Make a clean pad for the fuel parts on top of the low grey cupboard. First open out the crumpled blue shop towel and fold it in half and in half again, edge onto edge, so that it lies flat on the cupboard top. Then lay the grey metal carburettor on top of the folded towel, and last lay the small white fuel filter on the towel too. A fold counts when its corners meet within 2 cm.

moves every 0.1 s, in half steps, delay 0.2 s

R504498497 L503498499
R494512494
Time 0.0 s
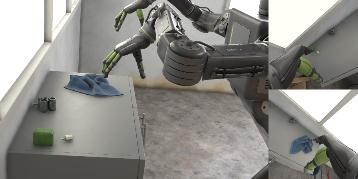C521 R505577637499600500400499495096t515488623i521606624m504606625r487607622l472604602e590566667 L502591524500600500600500504096t515512623i521394624m504394625r487393622l472396602e535557449

R483534489500502500500 L502498496
R472558485500506500500
R463572480502506501500
R457580479502506501500
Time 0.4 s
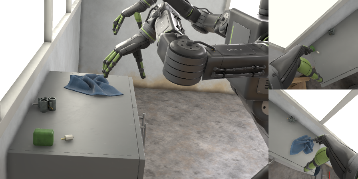C521 R503582636500600500400500497096t515488623i521606624m504606625r487607622l472604602e589567666 L502591524500600500600500504096t515512623i521394624m504394625r487393622l472396602e535556449

R457582479499508502500 L503498499
R458582477499508502500
R458582477502506501500
R456580476502506501500
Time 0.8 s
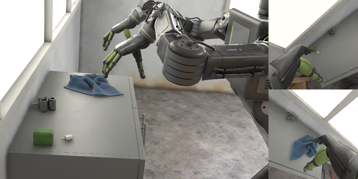C521 R493601632500600500400500502096t515488623i521606624m504606625r487607622l472604602e583577663 L502591524500600500600500504096t515512623i521394624m504394625r487393622l472396602e535557449

R455578478499508502500
R451576476499508502500
R450574475502508501500
R456564476502508501500
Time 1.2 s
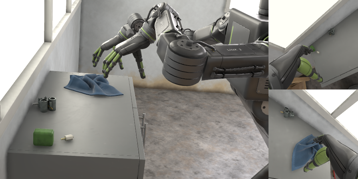C521 R482619627500600500400500507096t515488623i521606624m504606625r487607622l472604602e576589656 L502591524500600500600500504096t515512623i521394624m504394625r487393622l472396602e535556449

R465548481501506503500
R479528489
hold
R501498498500502500500
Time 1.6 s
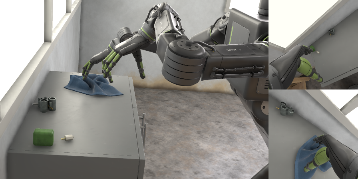C521 R473632623499600500401499512096t515488623i521606624m504606625r487607622l472604602e569598647 L502591524500600500600500504096t515512623i521394624m504394625r487393622l472396602e535556449

hold
hold
R503510499
R505530498
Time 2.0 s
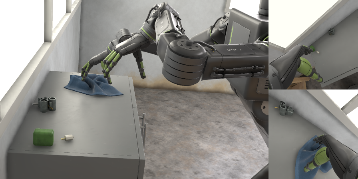C521 R473633622499600500401499513096t515488623i521606624m504606625r487607622l472604602e568599646 L503591524500600500600500504096t515512623i521394624m504394625r487393622l472396602e535556449

R505540498
R504540500
R503532499
R504524497
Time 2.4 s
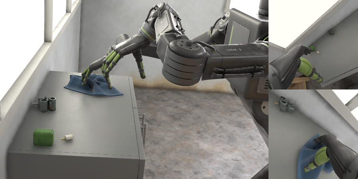C521 R473639623499600500401499513096t515488623i521606624m504606625r487607622l472604602e569601645 L502591524500600500600500504096t515512623i521394624m504394625r487393622l472396602e535556449

R503512499
R501502498
hold
hold
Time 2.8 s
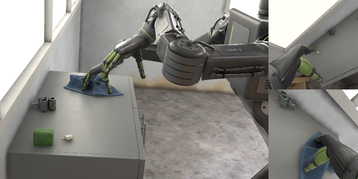C521 R473644623499600500401499513096t515488623i521606624m504606625r487607622l472604602e570602644 L502591524500600500600500504096t515512623i521394624m504394625r487393622l472396602e535556449

hold
hold
hold
R504494497
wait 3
R502498496
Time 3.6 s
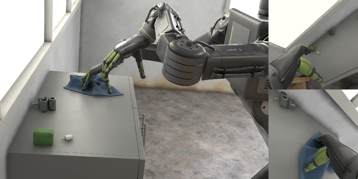C521 R473644622499600500401499513096t515488623i521606624m504606625r487607622l472604602e570602644 L502591524500600500600500504096t515512623i521394624m504394625r487393622l472396602e535556449

R502500496
R501502498
R503504499
R503504499
R501496498
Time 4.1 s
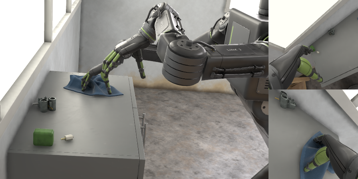C521 R473644622499600500401499513096t515488623i521606624m504606625r487607622l472604602e570603644 L503591524500600500600500504096t515512623i521394624m504394625r487393622l472396602e535556449

hold
hold
R503498499
hold
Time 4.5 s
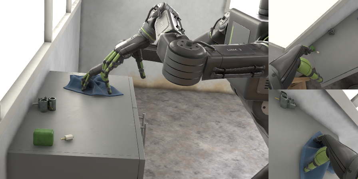C521 R473644622499600500401499513096t515488623i521606624m504607625r487607622l472604602e570603644 L502591524500600500600500504096t515512623i521394624m504394625r487393622l472396602e535556449

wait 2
R503500499
R504502497
R506504492500494500500
R509504482500484500500
R515502472500474500500
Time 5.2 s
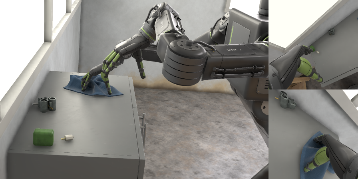C521 R473645622499600500401499512096t515488623i521606624m504607625r487607622l472604602e571603644 L503591524500600500600500504096t515512623i521394624m504394625r487393622l472396602e535556449

R519502465501468498500m500498501
R520502463499466497500
R521502461498464499500m501498501
R523504462498464499500m501498501
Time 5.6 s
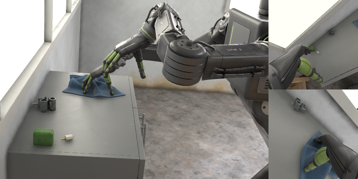C521 R476645617499600501400499493096t515488623i521606624m503608625r487607622l472604602e572602646 L503591524500600500600500504096t515512623i521394624m504394625r487393622l472396602e535556449

R523504462499464497500
R521502461501464498500t501500500
R521502461501464498500m501497500
R521502461499464497500
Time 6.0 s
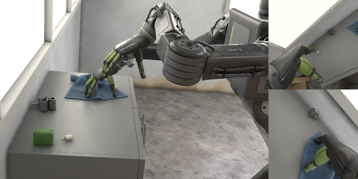C521 R480645609498600500406499467096t515488623i521606624m503607625r487607622l472604602e573600647 L503591524500600500600500504096t515512623i521394624m504394625r487393622l472396602e535556449

R521504461499462497500m502498500
R523504462498462499500
R523502462499464497500
R521502461501464498500m501499501
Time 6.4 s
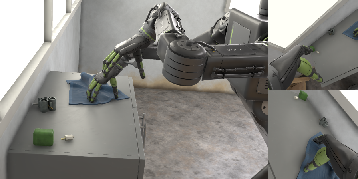C521 R483645601498600500418499443096t515487623i521606624m504605625r487607622l472604602e572600647 L502591524500600500600500504096t515512623i521394624m504394625r487393622l472396602e535556449

R521504461501464498500t501502501
R523504462501464498500
R523504462501464498500m500500501
R519504465499468497500
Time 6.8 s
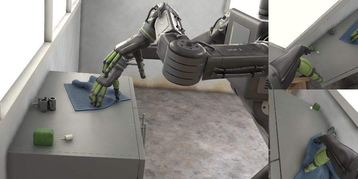C521 R487645594499600500435499424096t515487623i521606624m504606625r487607622l472604602e570600646 L503591524500600500600500504096t515512623i521394624m504394625r487393622l472396602e535556449

R515504472499474497500
R512504482501482498500m501500500
hold
hold
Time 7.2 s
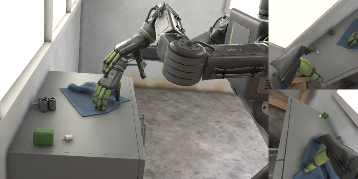C521 R490645588499600499452498412096t515487623i521606624m504606626r487607622l472604602e567600644 L503591524500600500600500504096t515512623i521394624m504394625r487393622l472396602e535556449

hold
R505474498501508498500t500512502i500488501m500488500r500488500l500491504 L494508506499510502500t500489501i500511501m500512500r500512500l500509504
R505448498501516498500 L486520518499522502500
R506442506500526500500t499514500i500487500m500489499r500489500 L482528525497530501500t500487501i500513500m500512500r500511500l500507503
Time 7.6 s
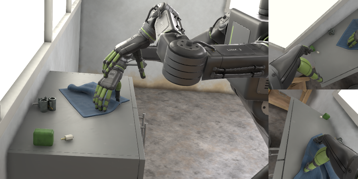C521 R491643587499600499452499412096t516491624i521602625m504603626r488603622l472602604e567600644 L502592525500600500600500501096t515509624i521398625m504397625r487396622l472398604e535557449

R512456511500532500500t499510500i500489500m500488500r500488500l501492503 L479532527496536503500t500488500i500511500m500512500r500512500l501508503
R514472516499536502500t500510499i500488500m500488500r500488500l501481503 L478534529498538504500t500488500i500512500m500512500r500512500l501519503
R516484517499536502500t500512500i500488500m500488500r500488500l500481502 L476534528498536504500t500489500i500512500m500512500r500512500l500519502
R517490518499534502500t500512500i500488500m500488500r500488500l500487500 L476534528498536504500t500489500i500512500m500512500r500512500l500513500
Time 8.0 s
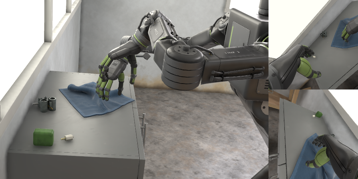C521 R493634590499600499433498425064t515507625i521585625m504586625r488586622l473587609e571596649 L497599531498600498597501476063t515492625i521415625m504414625r488414622l473413609e535561450

R517492518499534502500t500511500i500494500m500489500r500489500l500495500 L478536529500536504500t500490500i500510500m500511500r500511500
R517492518499536502500t500508500i500495500m500495500r500495500 L478534529500536504500t500492500i500505500m500505500r500505500
R517492518500536500500t500502500i500497500m500496500r500497500 L478534529500536504500t500497500i500503500m500503500r500503500e497514514
R516492520500536500500t500499500i500499500m500499500 L478534529500536504500t500501500i500501500m500501500e496510516
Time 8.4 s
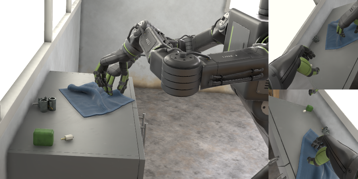C521 R495633594497600498418497443040t515519624i521575625m504574625r488574622l473574609e576595653 L492606537496600497588502453039t515481625i521427625m504427625r488426622l472426609e535565452

R516494517499536502500t501511498i500493499m500495499 L476534528500538504500t500496499i500504499m500503499
R517496518499536502500t500501500i500499500m499500500 L476534528500538504500t500499500i500501500m500501500r500501500
R517496518499536502500t501509498i500495499m500498499 L478532529500536504500t500498500i500499500
R517498518501534503500t499496501i500502501m500501501 L478530529500536504500
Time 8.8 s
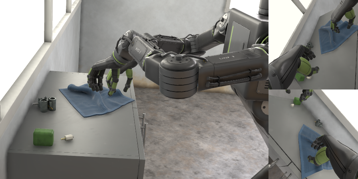C521 R499632599496600499405495470028t516526624i521569625m504570625r488572622l473574609e583594655 L485615545492600498569504428033t515478624i521430625m504429625r488428622l472426609e534568456

R517500518502534501500 L477530526500536504500i500499500
R517502518500536500500 L479530527500536504500
R516502517499536502500t500498500i500501500 L478530529503538504500
R516504517501536503500 L478528529503538504500
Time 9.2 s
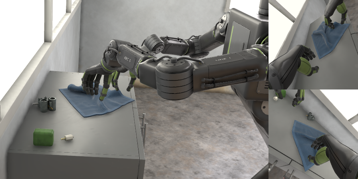C521 R502632603494600500400494493032t515523624i521570626m504571626r488572622l473574609e586595656 L481622551489599500550505414034t515477624i521429625m504429625r488428622l472426609e533571461

R518506517502534501500 L476526528502538505500
R515504515502528501500 L477528526502538505500
R510502510500520500500 L479526527502536505500
R507500504500512500500 L483522523502530505500e499504570
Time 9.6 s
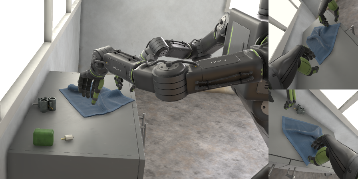C521 R505633607493600501403493521034t515522624i521571626m504571626r488572622l473574609e589599654 L474629558487599505521508402034t515477624i521429625m504429625r488428622l472426609e532577475

L487516516501524503500e501490562
L493506505501512503500
L499498502501504503500
hold
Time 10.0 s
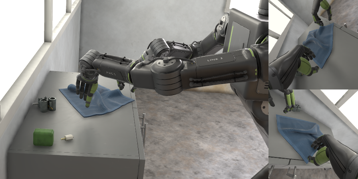C521 R506634608493600502404493526034t515522624i521571626m504571626r488572622l473574609e589601653 L471633562487599508504508400034t515477624i521429625m504429625r488428622l472426609e533577486

hold
hold
hold
L504496497
L505496496
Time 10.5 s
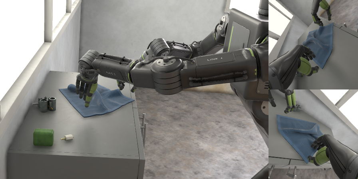C521 R506634608493600502404493526034t515522624i521571626m504571626r488572622l473574609e589601653 L471633563486599508503509400034t515477624i521429625m504429625r488428622l472426609e533577487

hold
hold
hold
R513516500500494500500 L501516498500496500500
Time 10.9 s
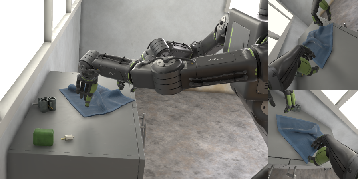C521 R506634608493600502404493526034t515522624i521571626m504571626r488572622l473574609e589601653 L471633562486599508503509400034t515477624i521429625m504429625r488428622l472426609e533577486

R527536501500490500500 L501536498500494500500
R524544502 L503546499500496500500
R513542500500496500500 L503542499500498500500
R505534498 L503532499
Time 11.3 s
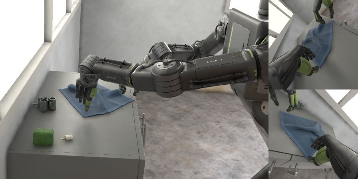C521 R510640609493600501403493522034t515522624i521571626m504571626r488572622l473574609e594599655 L471640562486599508506508401034t515477624i521429625m504429625r488428622l472426609e534581488

R502522496e504502497 L502522496
R502510496 L504510497
R504506497
Rm500502500
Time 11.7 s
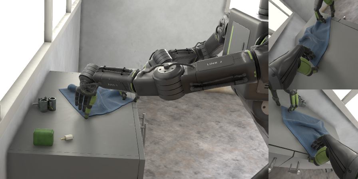C521 R510645609493600501402493521033t515522624i521570625m504570625r488572622l473574609e595600654 L471645562486599507507508401034t515477624i521429625m504429625r488428622l472426609e535583491

Ri500502500 L501500498
R504506497501500498500 Lt501501500
Ri501502500m500502501
hold
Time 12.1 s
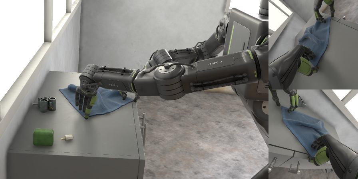C521 R510645609492600502403492521033t515523624i521571625m504571625r488572622l473574609e595600654 L471645562486599507506508401034t515477624i521429625m504429625r488428622l472426609e535583492

Rt500504500i500496500m500497501r500495500l500495500 Lt501496500i500504500m500505500r500505500l500506500
R503504499 Lt500496500
Ri500495500m500496500r500494500l500495500 L501502498t500495500i500505500m500505500r500505500l500505500
Rt500504500i500495500m500495500r500494500l500495500 Lt500495500i500505500m500505500r500505500l500505500
R505504498i500495500m500495500r500494500l500495500 Li500505500m500505500r500505500l500505500
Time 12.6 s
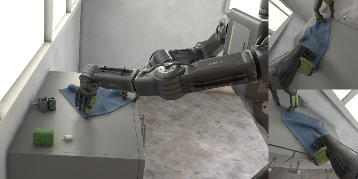C521 R510645609492600502403492521029t515525624i521569625m504569625r488569622l472570609e595600654 L471645562486599507507508401029t515476624i521431625m504433625r488432622l472430609e535583492

Rt500504500i500495500m500496500r500494500l500495500 Lt500495500i500505500m500505500r500505500l500505500
Rt500504500i500495500m500496500r500494500l500495500 Lt501495500i500505500m500505500r500505500l500505500
Rt500504500i500494500m500496500r500494500l500495500 Lt501494500i500505500m500505500r500505500l500504500
Rt500504500i500494499m500496500r500494500l500495500 Lt501494500i500506500m500506500r500505500l500504500
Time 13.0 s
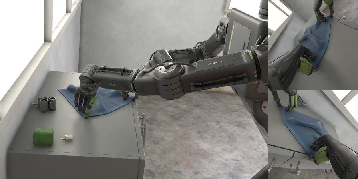C521 R510645609492600502403492521019t515530624i521564626m504563625r488560622l472563609e595600654 L471645562486599507507508401019t514472625i521437626m504439626r488439622l472437609e535583492

Rt500504500i500494499m500496500r500494500l500495500 Lt500494500i500506500m500506500r500506500l500505500
Rt500504500i500494500m500496501r500494500l500495500 Lt500493500i500506500m500506500r500506500
Rt500504500m500497501r500494499l500495500 Lt500493499i500507499m500506499r500506500l501505500
Rt500505500i500495500m500496501r500495499l500495500 Lt501493499i500507499m500506499r500506500l501505500
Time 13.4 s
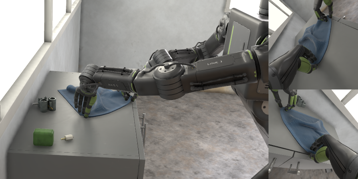C521 R510645609492600502403492521008t515534624i521558625m504558624r487553622l472557609e595600654 L470645562486599507507508401007t514467625i521444626m504446626r488445622l472443609e535583492

Rt500505500i500493499m500495500l500495500 Lt500493500i500507499l500505500
Rt500506500i500496500m500495500 Li500506498l500505500
Rt500505499i500496499m500499500 Lt501490497i499507498m500504499
R505504498t501520494i499489496m500494498l501499500 L502500496t503476490i498514495m501508497
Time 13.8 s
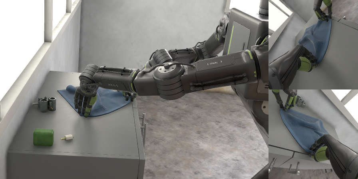C521 R510645609492600502403492521004t515536625i521555626m504555626r487547621l472551609e595600654 L471645563486599508507509401000t515463625i521448626m504450626r487452622l472448609e535583492

R504494497t503533485i498481492m501490495 L502490496t505463481i497521490m501512494r500501500
R503480499t504541479i498476489m501488494 L500474496t506460479i498523489m501512493
R495458502 L497454496t505464482i498521490m500511493
R486440504t503539479 L495438497t504479490i498515493m499507496
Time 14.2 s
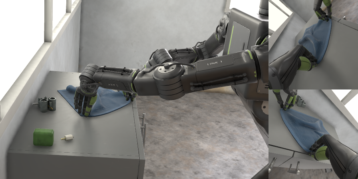C521 R510644609493600502402493521000t517538625i523554627m504553626r487547621l473549609e595599655 L471644562486599507507508401000t514457624i521450625m506453626r487453622l472451609e535582490

R483440502 L494440499
R486452501 L496452498t505477488i498518492m501508495
R493472501 L498472499t502499500i502504499m500498499r500496500l500498500
Rm501489494 L501488498l500496500
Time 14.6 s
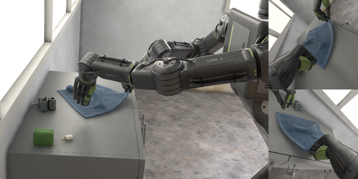C521 R507634609493600502402493521000t516539625i521554627m504553625r487547621l473549609e591597656 L469634562486599507507508401000t513454623i519448626m504453626r487453622l472451609e533578488

R503496499 Lt502501500i499502499m502497500l500496500
Lt503487494i498509496m501503498
Lt503484494i498511496
Lt503485493i500509496
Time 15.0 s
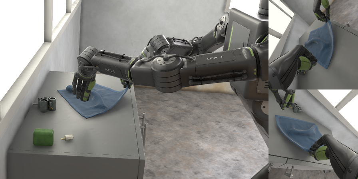C521 R506631610493600502402493521000t516539625i521554627m506553625r487547621l473549609e590596656 L469630562486599507507508401000t514456624i522449626m504451625r488450622l472448609e533576488

Lt502494497i501504498m500501499
Lt501502500i501499500m500499500
Lt501501500
Lt501499499
L505506498500496500500t501501500i501493502m500497501r500497500l500498501
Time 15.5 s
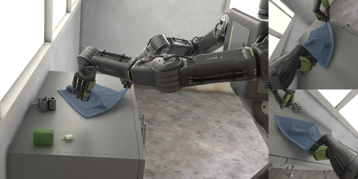C521 R506631610493600502402493521000t516539625i521554627m506553625r487547621l473549609e590596656 L469630562486599507507508401000t513458623i522451625m503450625r487449622l472447609e533576488

L513518498498492495500t501510501i502488503m499491501r500489500l499490501
L515526497498490492500t500519501i502480502m499479503r500485500l500482500e502508501
R501498498 L514526499498490492500t500519500i500480500m501486500r500483500l500487500e504506502
L513528498498490495500t500512500m501489499l501490499e501508503
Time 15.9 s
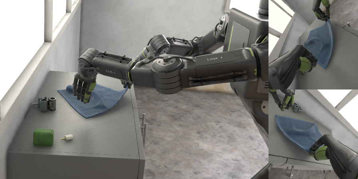C521 R506631610493600502402493521000t516539625i521554627m506553625r487547621l473549609e590596656 L470633562487599506510508401000t514461623i522447626m503446626r487445622l472444610e533577488

L511528497499494497500i498494498l501494499
L506528497499496497500t501501500
L504526497l500498500
L503522499t501499500
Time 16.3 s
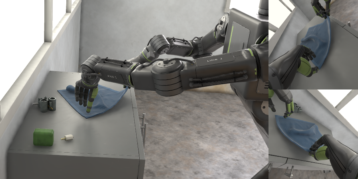C521 R506631610493600502402493521000t516539625i521554627m506553625r487547621l473549609e590596656 L472639562492600504516506402035t514479624i522428626m504429626r487429622l473428609e533579487

L503520499i500501500
L504512497
L504502497
hold
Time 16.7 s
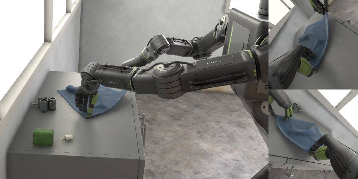C521 R506631610493600502402493521000t516539625i521554627m506553625r487547621l473549609e590596656 L472645562493600504517505402035t515478624i521428626m504429626r487429622l473426609e535582490

hold
L502504496502500501500t500496501i500506500m500506500r500506500l500505500
L502506496
L502508496t500495500i500506500m500506500r500506500l500505500
Lt500494500i500506500m500506500r500506500l500505500
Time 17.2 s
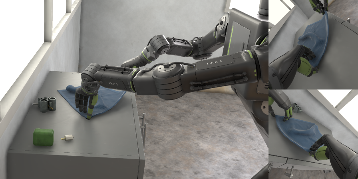C521 R506631610493600502402493521000t516539625i521554627m506553625r487547621l473549609e589596656 L472645562492600505517506402034t515478624i521430626m504430626r487430622l472427609e535582490

Lt500493500i500506500m500506500r500506500l500505500
Li500507500m500506500r500506500l500505500
Lt500491499i500507499m500506499r500506500l500505500
Lt500491499i500507499m500506499r500506500l500505500
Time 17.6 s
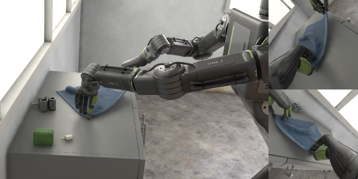C521 R506631610493600502402493521000t516539625i521554627m506553625r487547621l473549609e589596656 L472645562492600504518506402024t515477625i521437626m504438626r487438622l472434609e535582490

Lt500491499i500506500m500506500r500506499l500505500
Li500505500m500505500r500506499l500505500
Lt500493500i500506500m500505500r500506500l500505500
L505508496t500494500i500506499m500506500r500505500l500505500
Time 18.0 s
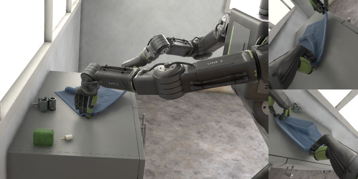C521 R506631610493600502402493521000t516539625i521554627m506553625r487547621l473549609e589596656 L472645562492600505517506402008t515468625i521446626m504446626r487447622l472441609e535582491

Lt500492500i500506499m500506500l501505500
Lt501494499i499503499m501502499l501506500
Lt502480494i498511496m501506497
L503508495t504466486i497518492m501510495
